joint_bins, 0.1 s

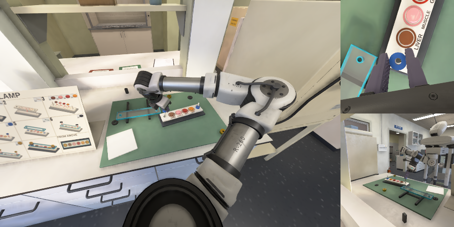R joints 48 111 -85 123 -94 93 113, 694 53 103, 35 -27 -89, -60 -80 1, 24. Torso joints 625. Base. Head 3 46. Camera 251 4 518, 70 3 -71, 5 -100 0

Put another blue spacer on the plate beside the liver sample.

128 128 128 128 128 128 128 34 128 128 128 128 128 128
